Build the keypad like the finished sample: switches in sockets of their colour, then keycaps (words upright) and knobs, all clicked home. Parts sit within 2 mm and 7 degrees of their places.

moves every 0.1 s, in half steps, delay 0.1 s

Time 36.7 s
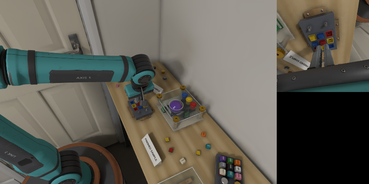C544 R487646383490596525408500462007

R555478394500542500500
R567480368500554500500
R571484359500558500500
R573494355498560500500
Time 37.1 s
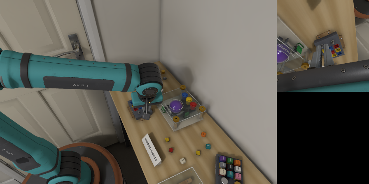C544 R497642365496596528401500486007

R575500355498560498500
R573508359498560498500
R568512366498556498500
R554514392498542498500
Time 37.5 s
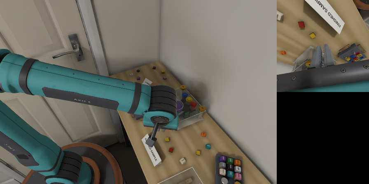C544 R511643339506596528403500523007

R537512423498524498500
R518506461498510498500
hold
R500498498
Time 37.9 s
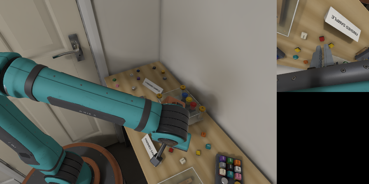C544 R518645327510596526407500537007

hold
hold
R501524506500498500500
R502550510
R501558508500496500500
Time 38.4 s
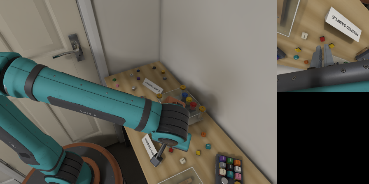C544 R518646327511596526407500537007

R499544504
R498520500
R498508500
hold
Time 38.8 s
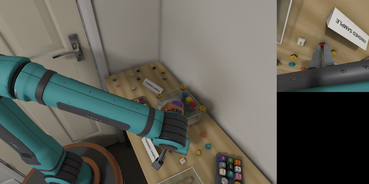C544 R518655328510596526407500535007

R498500500
hold
R498500500500500500493
hold
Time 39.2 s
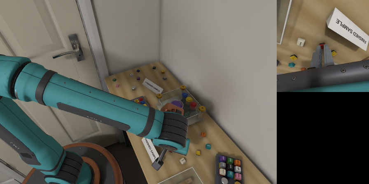C544 R518655328510596526407500536007

hold
hold
R498498500
R498484500
R496470503
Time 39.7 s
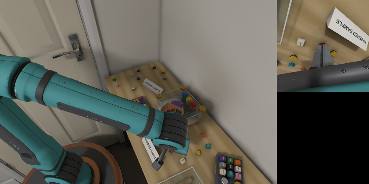C544 R518655328510596526407500535003

R490462512500504500500
R478464528500508500500
R460460557500524500500
R440452584500540500500
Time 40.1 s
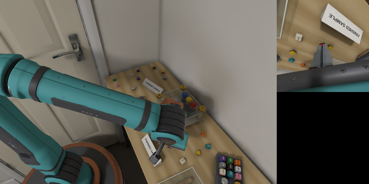C544 R516649331511596525408500539003

R425456605500552500500
R420464613502556498500
R422480611502554498500
R425492607502552500500
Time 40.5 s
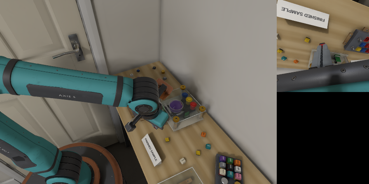C544 R504642349518596520424501565003

R428502600502550500500
R432508598502548500500
R435510593502544500500
R445512579502534500500
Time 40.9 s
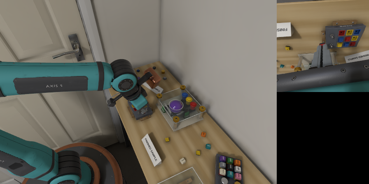C544 R491642367524596513448501586003

R457510559502522502500
R473510537502512502500
R486512516
R497510505
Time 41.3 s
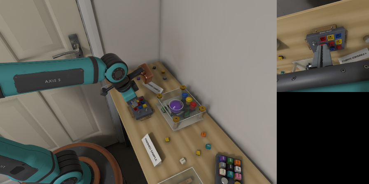C544 R484644377525596511461500592003

hold
hold
hold
R498512498
R498522498
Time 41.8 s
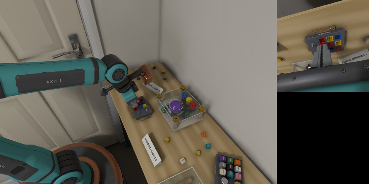C544 R484646377525596511461500592003

R498528498
R498520498
R498520498
R498520498
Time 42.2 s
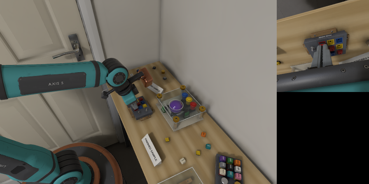C544 R484650377525596511461500592003

R498524500
R500526500
R500514500
R500502500
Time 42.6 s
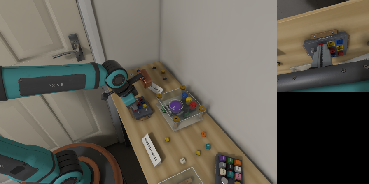C544 R484651377527596511461500592003

R500498500
hold
R498498498
R498498498
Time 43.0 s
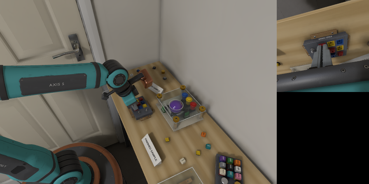C544 R484651377525596511461500592003

hold
hold
R498498500500498500510
R498498500500498500506
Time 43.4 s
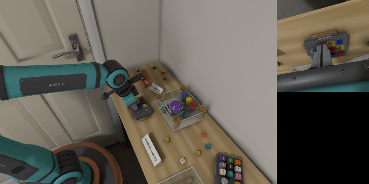C544 R484651377525596511461500592003

hold
hold
R500494498
R500478498
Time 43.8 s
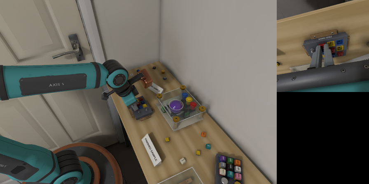C544 R483651377525596511460500592007

R501462496
R510462484500502500500
R523474468500506500500
R549482438500514500500
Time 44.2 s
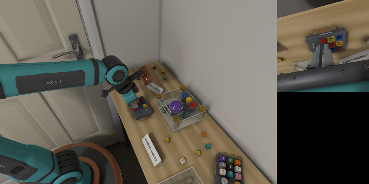C544 R485646376525596511460500592007

R571484410500520500500
R588488387500526498500
R596494376498528498500
R596506376498528498500
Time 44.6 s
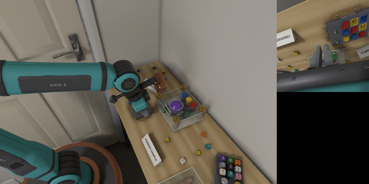C544 R498643360526596508472499596007

R589516383498526500500
R569518408498520500500
R547516436498512498500
R523508466
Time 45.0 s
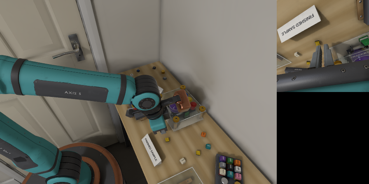C544 R513646341526596504486499599007

hold
hold
hold
R502518502
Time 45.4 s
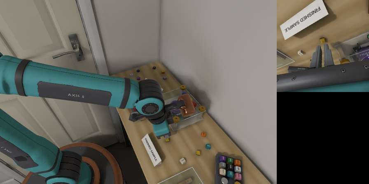C544 R515647339527596503487500599007

R506538501
R506546501500498500500
R502536500
hold
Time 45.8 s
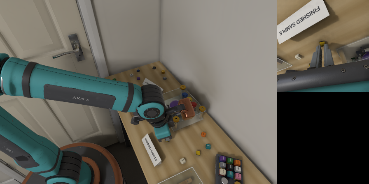C544 R516653339527596503487500599007

hold
R498500500
hold
hold
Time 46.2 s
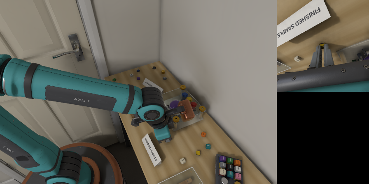C544 R516655339527596503487500599007

R500500500500500500493
hold
hold
hold
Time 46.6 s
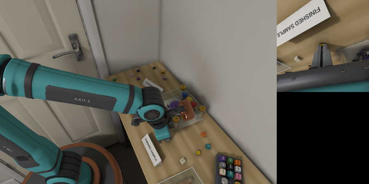C544 R516655339527596503487501599003

R498492498
R498478498
R493464505
R485462519500498500500
R466460542500494500500
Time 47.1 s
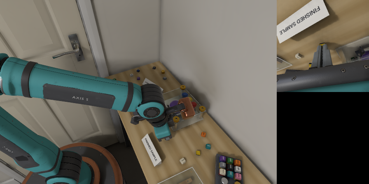C544 R516651339527596503487500599003

R448456567500488500500
R431454588502482500500
R422462599502480500500
R417476604502480502500
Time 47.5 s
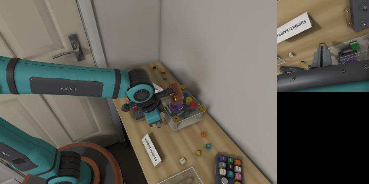C544 R506644351527596505479501598003

R416490608502480502500
R416502608502480502500
R417510606502480502500
R425512593502482502500
